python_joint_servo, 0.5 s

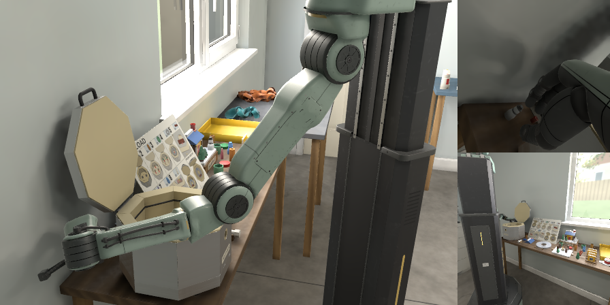R joints 2 35 53 -65 -102 80, 632 -235 122, -30 -43 -85, -1 -89 45, 30, tips 19 32 149, 31 81 150, 8 80 150, -13 49 80. Torso joints 651. Base. Camera 834 891 846, -44 -81 -38, -88 47 1
arm.servo_j([0.039, 0.611, 0.929, -1.136, -1.772, 1.403])
arm.gripper.move(0.030)
arm.move_thumb(0.019, 0.032, 0.149)
arm.move_index(0.031, 0.081, 0.150)
arm.move_middle(0.008, 0.080, 0.150)
arm.move_ring(-0.013, 0.049, 0.080)
torso.move(0.651)
base.move(0.000, 0.000, 0.000)

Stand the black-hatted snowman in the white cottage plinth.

arm.servo_j([0.052, 0.642, 0.854, -1.126, -1.740, 1.429])
arm.move_thumb(0.019, 0.031, 0.149)
